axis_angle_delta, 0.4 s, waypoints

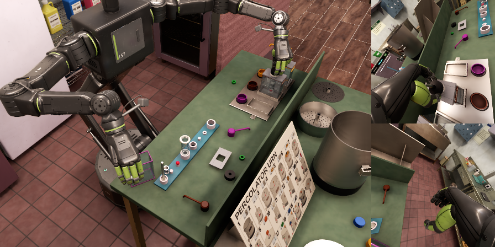R 541 -396 265, 1 0 -100, 93 -37 1, 50, tips 15 14 124, 21 79 125, 4 80 125, -12 80 122, -27 82 109. L 562 451 157, 1 0 -100, -72 69 0, 33, tips 15 -23 124, 23 -70 125, 6 -70 125, -10 -42 56, -22 -42 51. Base. Camera 1033 -721 1066, -45 52 -73, 76 65 -1

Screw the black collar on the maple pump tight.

right position: 0.1 0.0 0.0; rotation: 0.96 0.25 0.11 0.1; gripper: 5.1; thumb: 0.0 0.1 0.0; index: 0.0 0.0 0.0; middle: 0.0 0.0 0.0; ring: 0.0 0.1 0.0; little: 0.0 0.0 0.0
left position: 0.1 -0.1 -0.1; rotation: -0.02 0.01 -1.00 25.1; gripper: 1.9; thumb: 0.0 -0.5 -0.1; index: 0.0 0.2 -0.1; middle: 0.0 0.1 0.0; ring: 0.0 -0.1 0.0; little: 0.1 0.0 0.0
base: 0.0 0.0 0.0
